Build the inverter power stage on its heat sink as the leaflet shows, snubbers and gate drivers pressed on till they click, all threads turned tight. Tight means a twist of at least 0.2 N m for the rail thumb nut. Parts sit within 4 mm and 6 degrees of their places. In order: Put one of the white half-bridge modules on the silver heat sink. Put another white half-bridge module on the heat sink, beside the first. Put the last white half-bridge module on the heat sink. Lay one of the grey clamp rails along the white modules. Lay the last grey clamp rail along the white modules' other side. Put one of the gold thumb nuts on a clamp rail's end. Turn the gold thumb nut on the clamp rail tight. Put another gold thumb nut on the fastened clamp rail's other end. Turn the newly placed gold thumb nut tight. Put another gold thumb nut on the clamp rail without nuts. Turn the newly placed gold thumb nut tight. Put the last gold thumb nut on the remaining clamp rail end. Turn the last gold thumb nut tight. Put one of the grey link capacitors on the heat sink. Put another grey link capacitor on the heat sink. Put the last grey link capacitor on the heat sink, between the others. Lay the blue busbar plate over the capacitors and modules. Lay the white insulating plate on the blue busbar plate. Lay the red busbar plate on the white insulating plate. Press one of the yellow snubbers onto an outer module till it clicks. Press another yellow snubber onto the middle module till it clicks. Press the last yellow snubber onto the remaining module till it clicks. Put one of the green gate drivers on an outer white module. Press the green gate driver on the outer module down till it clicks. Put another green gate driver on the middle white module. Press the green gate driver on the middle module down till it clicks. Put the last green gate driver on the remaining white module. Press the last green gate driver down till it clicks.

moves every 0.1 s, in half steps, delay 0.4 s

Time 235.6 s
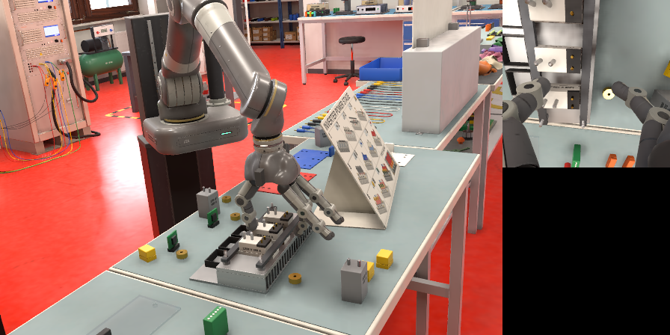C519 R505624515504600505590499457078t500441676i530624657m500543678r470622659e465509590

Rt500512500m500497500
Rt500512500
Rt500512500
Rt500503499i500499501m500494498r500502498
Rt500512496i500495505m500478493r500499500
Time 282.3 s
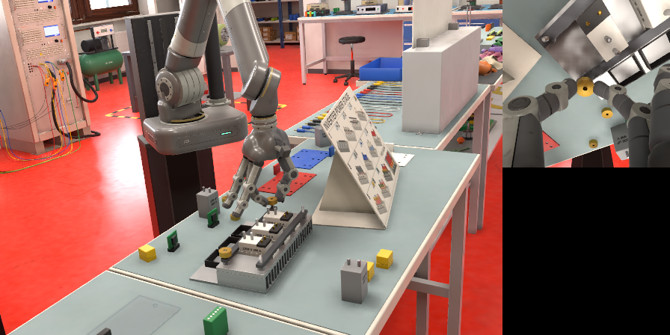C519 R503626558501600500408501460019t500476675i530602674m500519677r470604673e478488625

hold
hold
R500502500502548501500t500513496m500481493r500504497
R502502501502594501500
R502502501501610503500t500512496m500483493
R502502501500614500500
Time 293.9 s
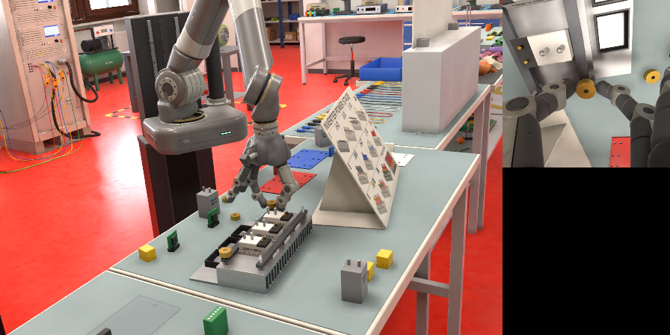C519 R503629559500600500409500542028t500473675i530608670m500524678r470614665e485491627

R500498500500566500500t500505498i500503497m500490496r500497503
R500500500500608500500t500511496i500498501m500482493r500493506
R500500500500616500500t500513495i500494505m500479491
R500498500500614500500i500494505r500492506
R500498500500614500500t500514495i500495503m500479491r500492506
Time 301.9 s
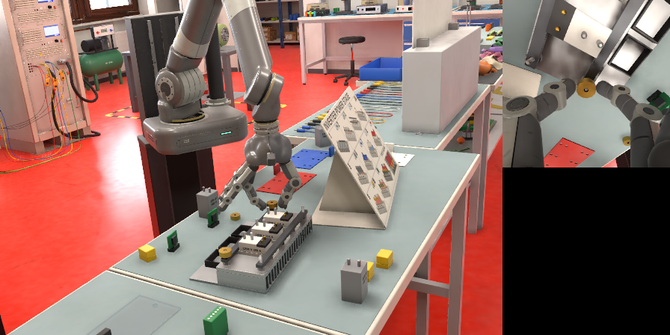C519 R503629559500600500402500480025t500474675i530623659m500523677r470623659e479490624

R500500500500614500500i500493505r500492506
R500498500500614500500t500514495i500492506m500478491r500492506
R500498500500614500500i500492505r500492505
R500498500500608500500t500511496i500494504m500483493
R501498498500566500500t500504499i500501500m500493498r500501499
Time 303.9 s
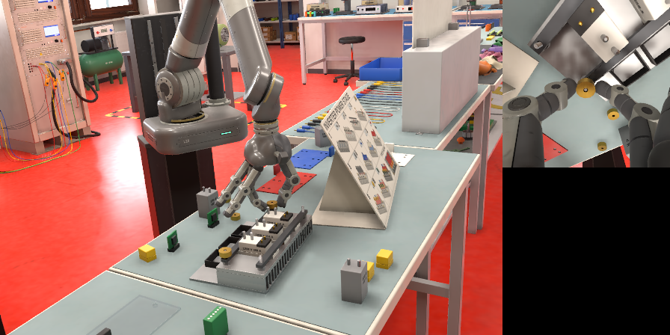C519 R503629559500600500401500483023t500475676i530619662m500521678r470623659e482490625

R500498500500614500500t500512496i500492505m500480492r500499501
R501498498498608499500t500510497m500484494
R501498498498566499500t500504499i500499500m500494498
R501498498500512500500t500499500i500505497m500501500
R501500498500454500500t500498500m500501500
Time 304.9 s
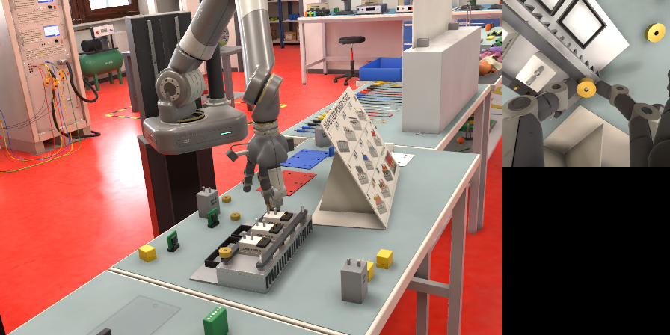C519 R503629559500600500454500589024t500475675i530612667m500522678r470609670e491493630

R500498500500388500500
R500500500500394500500t500503501
R500500500500434500500t500500501m500499500
R500500500501478498500t500505499i500499501m500491497r500499501
Rt500510496i500493506m500482493r500494505
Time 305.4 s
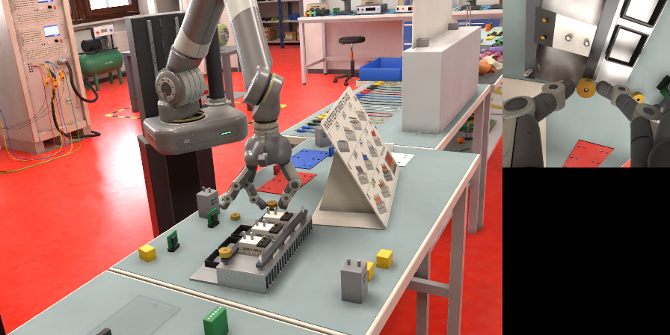C519 R503629559500600500400500500026t500473675i530618662m500523678r470617664e481490625

R500500500500500500500t500515494m500476490r500493506
Rt500513495i500492506m500479491r500492506
R502498501500506500500t500512496i500492506m500480492r500492506
R500498500500546500500i500492506r500492506
R500498500500590500500t500511496i500492505r500492505
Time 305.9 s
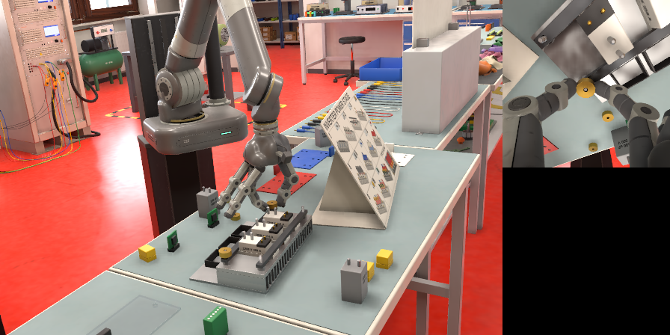C519 R503629559500600500408500460020t500476675i530620661m500519677r470621660e479490623

R502498501500610500500i500492505m500481493r500492505
R502498501500614500500i500492505r500492505
R500498500500614500500i500492505m500482493r500492505
R500498500500614500500t500510497i500494503
R500498500500614500500m500483494
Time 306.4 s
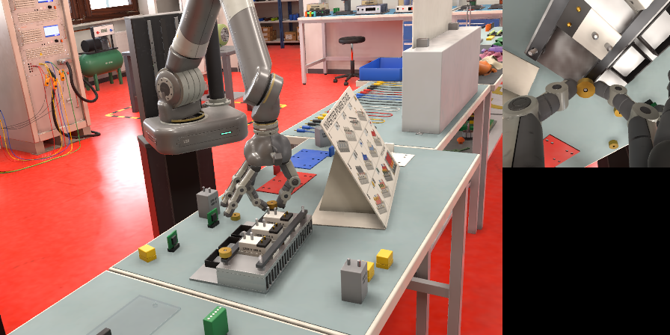C519 R503629559500600500400500505019t500477675i530608670m500519677r470608669e483491626

R501498498500608500500t500508497i500499500m500486495r500499500
R503498499499568502500t500503499i500501500m500494498r500501499
R501500498499516502500t500499500i500502499m500500499
R503500499500456500500t500498500m500501500
R502502501500408500500t500497500m500501500e457482478
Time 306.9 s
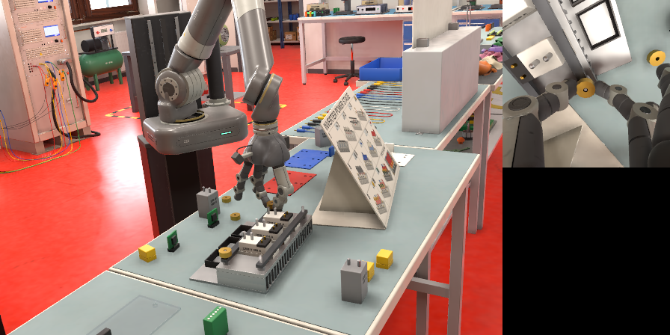C519 R503629559500600500459500591020t500476675i530599675m500520678r470600675e494494632

R500502500500390500500t500496500m500502500
R498500499501388498500t500498500
R502500501501388498500
R500500500500386500500t500503501i500523484m500497500r500523484
R500500500500388500500t500504500i500524483r500524483
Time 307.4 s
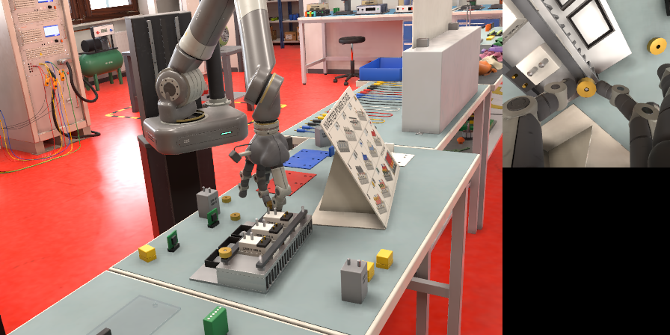C519 R503629559500600500436500577026t500474675i530600674m500523678r470601674e488492629

R500500500500394500500t500504500m500497500
R500498500501432498500t500502499i500506495m500495498r500506495
R499498502501478498500t500507497i500496503m500486495r500496503
R500500500t500512495i500492506m500479491r500493506
R500500500t500513495i500492506m500479491r500492506
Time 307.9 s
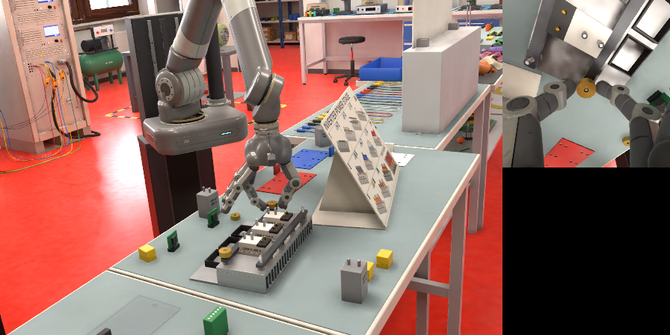C519 R503630559500600500402500479025t500475676i530621660m500523678r470621660e479490624

Rt500515494i500492506m500476489r500492506
R500498500500500500500t500524489i500492505m500462480r500492506
Rt500529486i500492505m500457475r500492505
Rt500530486i500492505m500456475r500492505
Ri500493504r500492505
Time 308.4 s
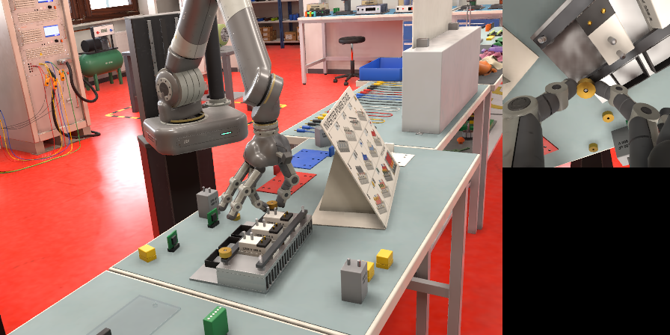C519 R503630559500600500408500460020t500477675i530616664m500520677r470616664e478490623

Ri500493504r500492505
Ri500493504r500492504
hold
Ri500494503r500496502
Rr500497501
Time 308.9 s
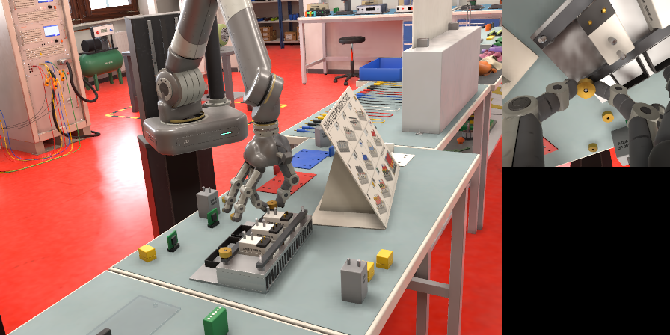C519 R503630559500600500409500460018t500478674i530604671m500519677r470604672e478490623

R500496500
hold
hold
R500496500500522500500
R500496500500544500500
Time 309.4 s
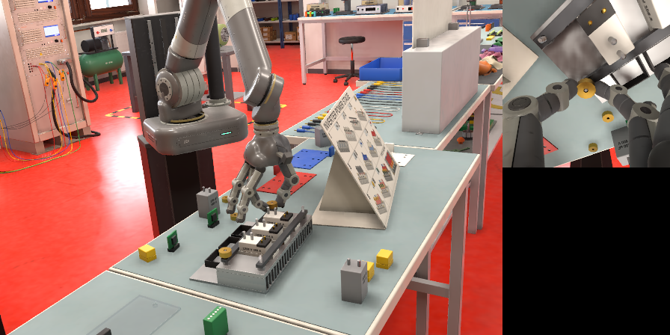C519 R503630559500600500409500460018t500478674i530595676m500519677r470595676e478490623

R500496500498552499500
R500496500498552499500
R500496500500552500500
R500496500501550498500
R500496500501538498500
R501498503500526500500
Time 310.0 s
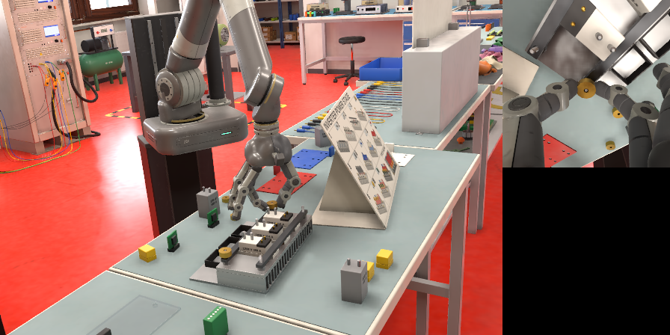C519 R503630559500600499401500489019t500478674i530595676m500520677r470595676e481490625

R500498507500520500500
R502498508500516500500
R502498508503516499500
R502498508503520499500
R503498509500532500500
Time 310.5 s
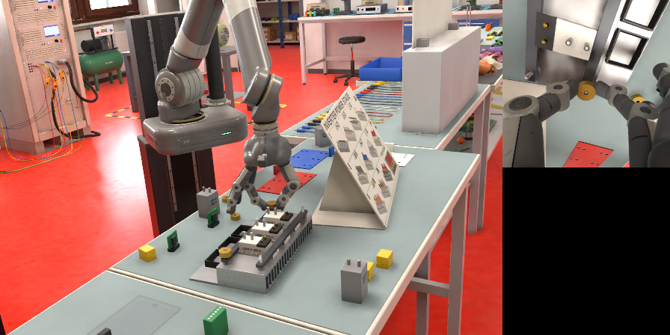C519 R503629558500600499403500525017t500479674i530595676m500519677r470595676e484491626

R503498509500544500500
R505498511503550499500
R504498508503550499500m500455473
R502498504500538500500
R504498505500524500500
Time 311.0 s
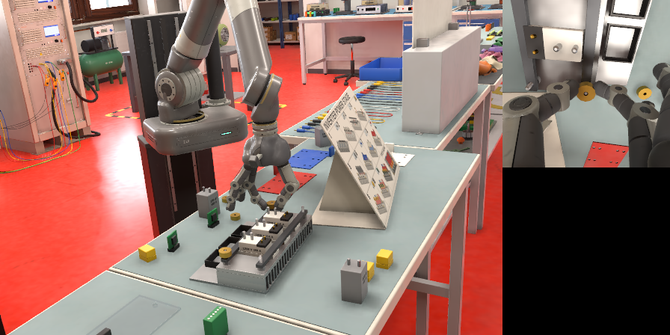C519 R503629557500600499410500543017t500479674i530595676m500519677r470595676e485491627

R506500506501518498500
R507500507501518498500
R509498508501518498500
R509498508501518498500
R512498508500530500500
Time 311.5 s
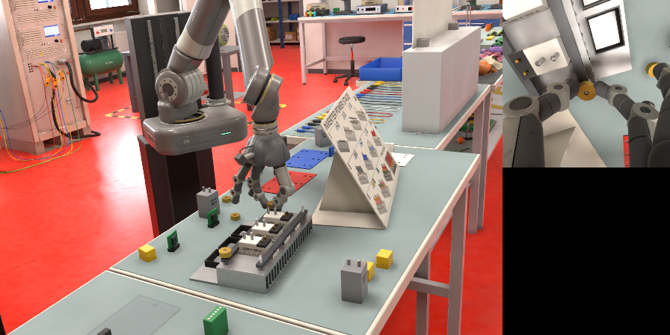C519 R502629558499600500433500574017t500479674i530595676m500519677r470595676e489493629

R512498508500544500500
R512498508501548498500
R510498507501548498500
R498500499499490502500
hold
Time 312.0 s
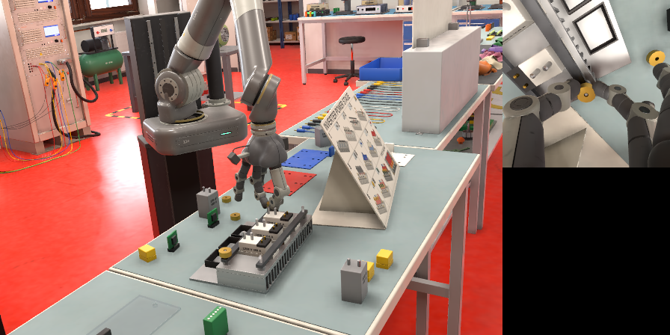C519 R502629558499600500454500589014t500480674i530595676m500518677r470595676e492494631

R497500498m500459476
hold
hold
Rt500519492m500472486
Rt500505499m500493498
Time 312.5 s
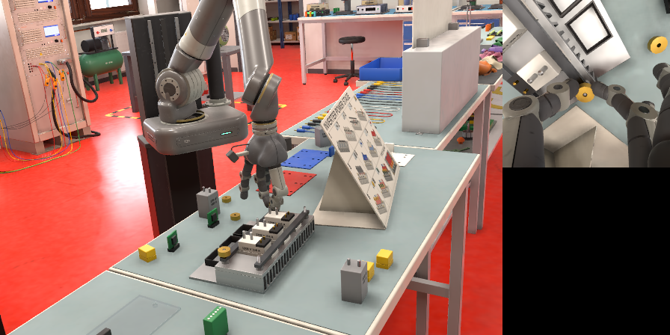C519 R503629558500600499459501591014t500479675i530595676m500516676r470595676e492494631

Rt500499500m500501500
Rt500498500m500502500
R500502500t500497500m500502500
Rt500495500i500504498m500505500r500504498
Rt500493500i500515492m500507500r500515492
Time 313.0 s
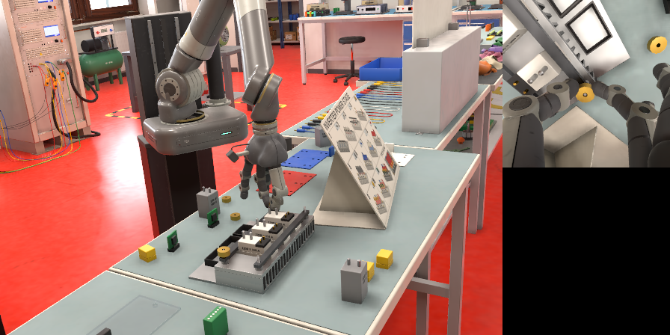C519 R502629558500600499460501592017t500477675i530595676m500518677r470595676e492494631

Rt500494501i500517491m500506501r500517491
Rt500498501i500516490m500504501r500516490
Ri500514490r500514490
Ri500512491r500512491
R500498500r500509493
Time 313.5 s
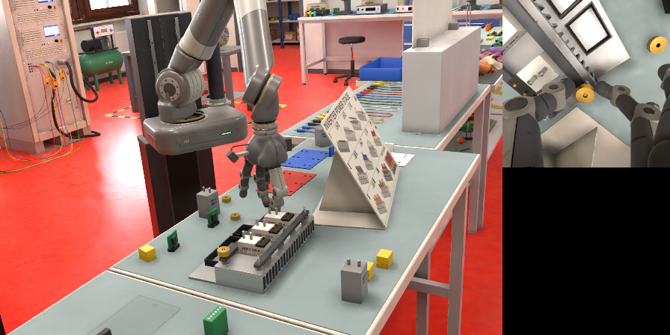C519 R502629558500600499461501592031t500471675i530608669m500525677r470607670e493494631

R499490502500496500500t500499500i500504497m500502500
R496472502500486500500
R495460504501470498500
R491464506501446498500t500499500
R488474511502426501500i500502498
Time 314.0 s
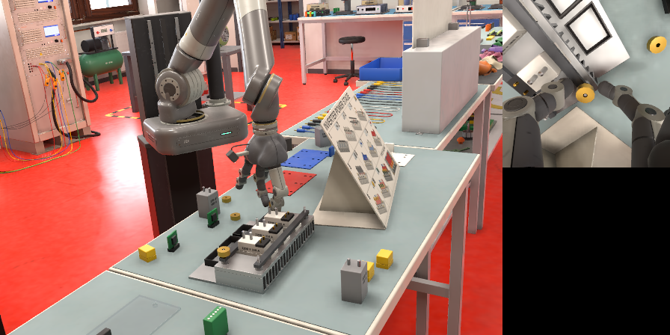C519 R502628558499600499459501591033t500470676i530624658m500527678r470624658e492494632

R487480513502416501500
R487484513500414500500
R486486510500414500500
R488488511502414501500
R487492513502414501500
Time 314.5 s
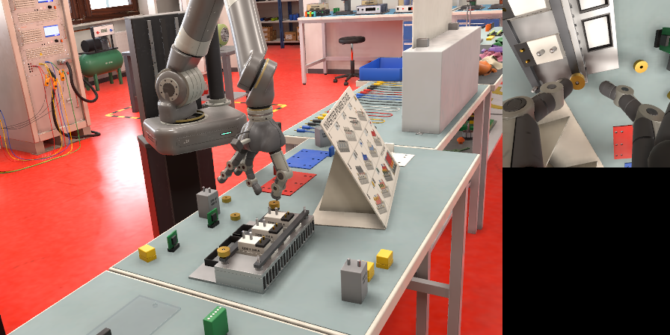C519 R500620560500600500417500555036t500469676i530623659m500528678r470624657e481487634

R485494512501414498500
R485492512501414498500
R487494513502414501500
R488496511500414500500
R488498511500414500500
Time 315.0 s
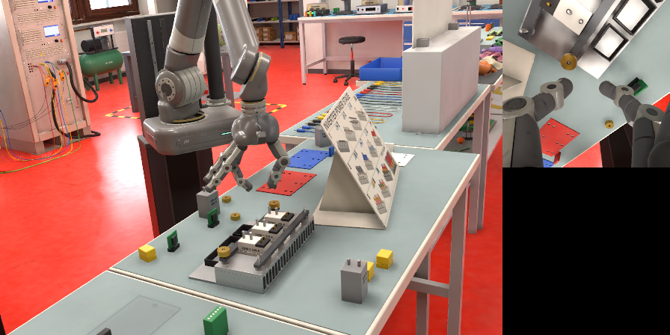C519 R496617564500600500403500474036t500469676i530623659m500528678r470624657e471483634

R485496512502414501500
R485498512502414501500
R487500513501414498500
R487500513501414498500
R487502513500414500500
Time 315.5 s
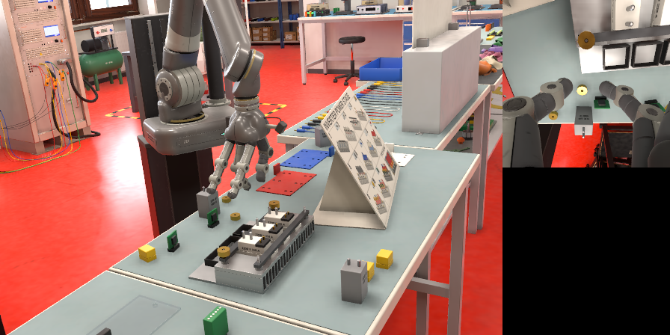C519 R492616567500600500455500411036t500469676i530623659m500528678r470624657e464481635

R487504513500412500500
R485504512502412501500
R486504510502414501500
R487506513500414500500
R487508513500414500500
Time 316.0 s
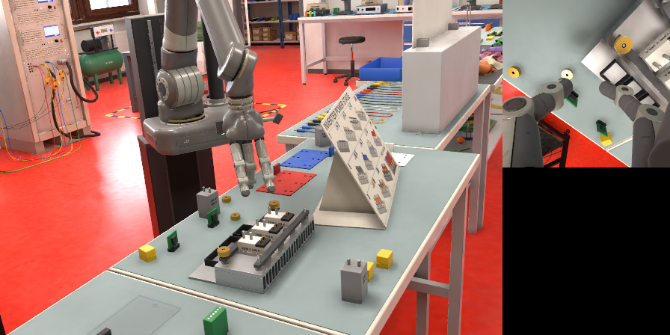C519 R488616571500600500538500407036t500469676i530623659m500528678r470624657e459479636

R485508512500414500500
R485512512503414499500
R488514511501414498500
R487516513500414500500
R487520513500414500500
